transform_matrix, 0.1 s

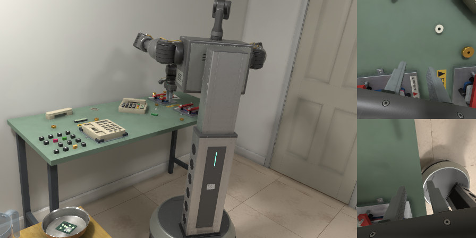R 418 -229 95, 0 0 -100, -82 -58 0, 38. L 478 114 85, 0 0 -100, 98 19 0, 38. Base. Camera -1465 615 692, 90 -27 -35, -25 -96 10
right matrix: 0.576 -0.817 -0.001 0.418 -0.817 -0.576 0.000 -0.229 -0.001 0.000 -1.000 0.095; gripper: 0.038
left matrix: -0.190 0.982 0.002 0.478 0.982 0.190 0.000 0.114 0.000 0.002 -1.000 0.085; gripper: 0.038
base: 0.000 0.000 0.000

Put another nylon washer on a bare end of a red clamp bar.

right matrix: 0.576 -0.817 0.000 0.418 -0.817 -0.576 0.000 -0.229 0.000 0.000 -1.000 0.096
left matrix: -0.206 0.979 0.001 0.493 0.979 0.206 0.001 0.171 0.000 0.002 -1.000 0.069
